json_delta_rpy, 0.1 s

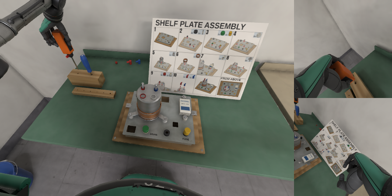R 428 -330 411, 0 0 -100, 94 34 0, 10, tips 18 29 107, 17 65 108, 6 44 74, -10 40 66, -22 39 59. L 634 503 252, 9 -2 -100, -15 -99 1, 37, tips 16 -20 124, 22 -72 126, 4 -71 125, -12 -67 121, -28 -88 110. Base. Head 8 48. Camera 105 12 557, 61 9 -78, 14 -99 -1

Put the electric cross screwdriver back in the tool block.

{"left": {"position": {"x": 0.3, "y": 0.9, "z": -0.8}, "grip": 0.23}}
